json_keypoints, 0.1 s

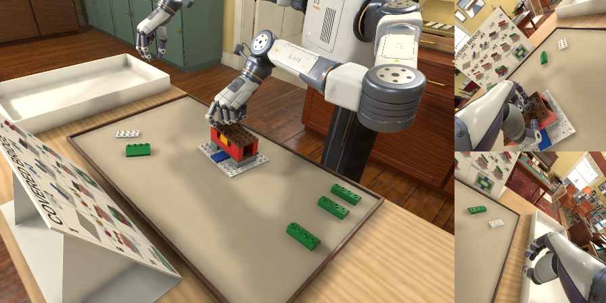R 636 -139 181, 0 -1 -100, 98 21 0, 17, tips 15 30 124, 24 63 125, 7 63 125, -10 40 66, -21 39 60. L 494 184 86, 1 1 -100, -97 -26 -1, 30, tips 17 -16 108, 16 -78 108, 6 -45 63, -10 -43 56, -22 -42 51. Base. Camera 729 860 519, -27 -76 -59, -95 31 3
{"right": {"points": [636.6, -137.7, 300.6, 618.2, -142.7, 180.7, 654.8, -134.8, 180.6], "thumb": [14.9, 30.5, 124.4], "index": [24.0, 62.7, 125.4], "middle": [6.7, 63.2, 125.5], "ring": [-10.2, 40.5, 66.3], "little": [-21.3, 38.8, 59.7]}, "left": {"points": [493.5, 183.3, 205.8, 470.3, 177.5, 85.6, 518.7, 190.4, 86.1], "thumb": [16.6, -16.2, 107.5], "index": [16.0, -77.9, 108.3], "middle": [6.0, -44.8, 62.9], "ring": [-10.0, -43.3, 55.8], "little": [-22.0, -41.9, 51.1]}, "base": [0.0, 0.0, 0.000]}

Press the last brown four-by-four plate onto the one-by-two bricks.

{"right": {"points": [636.8, -137.2, 300.6, 618.4, -142.3, 180.7, 655.0, -134.4, 180.6], "thumb": [14.8, 30.4, 124.3], "index": [24.0, 62.6, 125.4], "middle": [6.7, 63.1, 125.5], "ring": [-10.3, 40.7, 65.5], "little": [-20.9, 38.8, 59.7]}, "left": {"points": [493.2, 184.1, 197.8, 477.2, 180.3, 77.7, 510.8, 189.3, 78.0], "thumb": [16.1, -21.1, 106.9], "index": [16.7, -72.2, 107.1], "ring": [-10.1, -43.5, 55.5], "little": [-21.7, -42.0, 51.2]}}
